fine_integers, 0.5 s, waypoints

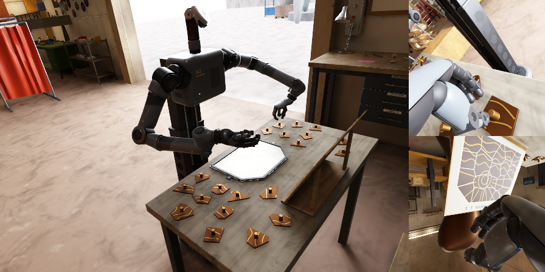R 559 -219 324, 86 -1 51, 34 77 -54, 26, tips 17 26 123, 25 69 125, 6 68 125, -13 40 67. L 269 472 67, -3 -6 -100, 50 86 -6, 26, tips 17 -26 124, 25 -68 125, 6 -68 124, -13 -40 67. Base. Camera 1073 -907 802, -66 58 -47, 70 71 -10
55940,-21923,32422,-3485,9905,-6362,2618,1700,2576,12349,2548,6855,12470,560,6832,12468,-1311,4037,6717,26888,47219,6707,-8121,-30203,950,2555,1699,-2597,12368,2543,-6803,12470,560,-6802,12440,-1311,-4030,6657,0,0,0

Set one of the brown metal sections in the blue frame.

56405,-20978,27351,1950,16475,-1879,2614,1703,2595,12390,2541,6832,12433,560,6744,12422,-1293,4020,6665,26599,47299,5357,-8172,-30132,1040,2597,1704,-2567,12374,2519,-6822,12473,560,-6817,12446,-1313,-4029,6666,-9,0,-1
